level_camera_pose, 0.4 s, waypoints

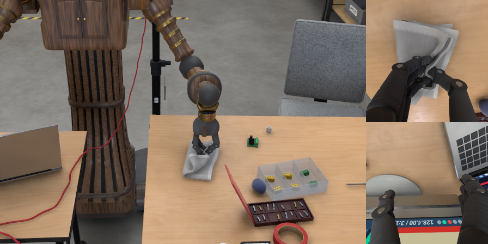R -781 971 1191, 0 100 0, 100 0 7, 126, tips 0 -75 145, 23 74 147, 0 74 147, -23 74 147. L 105 1046 1374, 0 100 0, 99 1 -16, 1, tips 0 11 145, 23 0 145, 0 -8 149, -23 3 144. Camera 1085, 1 56 83, 100 -3 0
R305743548500600500600500507126t500500500i500500500m500500500r500500500 L526761594500600500599501484001t500500500i500500500m500500500r500500500

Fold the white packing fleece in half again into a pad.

L528761593500600500599501484042t500520500i500472502m500480498r500469502
